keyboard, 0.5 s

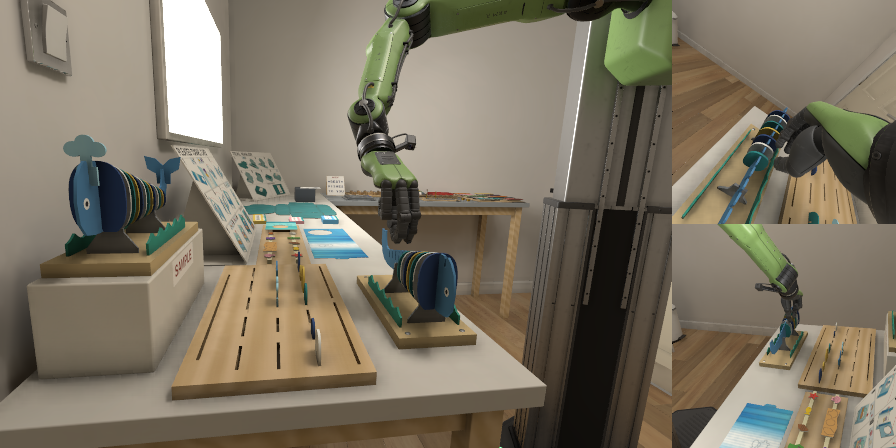R 105 117 566, 6 99 -10, 21 -11 -97, 13, tips 15 33 124, 24 61 125, 6 61 125, -10 40 66. Base. Camera 250, 1 18 98, 100 -3 0

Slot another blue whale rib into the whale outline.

> a55 f4 s29 k7 e28 l2
